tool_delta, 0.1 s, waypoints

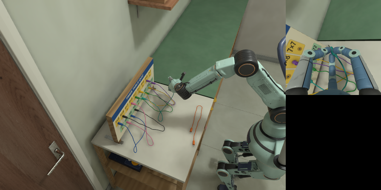R 133 1038 1058, -18 53 83, 48 78 -39, 10, tips 0 -15 146, 10 1 143, -12 2 145. Base. Camera 1198, -4 73 68, 100 6 0

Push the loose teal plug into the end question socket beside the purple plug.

R483465503508475476490t500501499i485499493m515497492 B500500500
